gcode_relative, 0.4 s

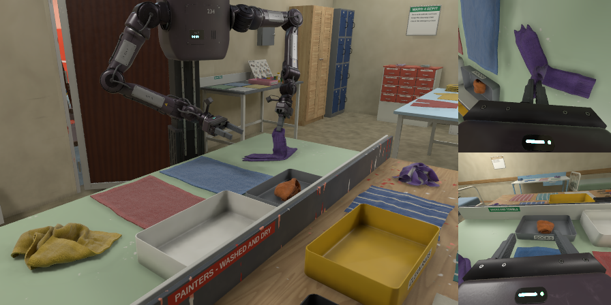R 403 1 198, 83 49 -27, 51 -86 0, 80. L 237 347 134, 24 -40 -88, -47 75 -47, 4. Base. Camera 1564 -671 562, -83 46 -31, 49 87 0

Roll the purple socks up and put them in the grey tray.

T2 G91 G1 X-12.8 Y42.2 Z-43.0 A3.3 B1.7 C0.4 S5.1
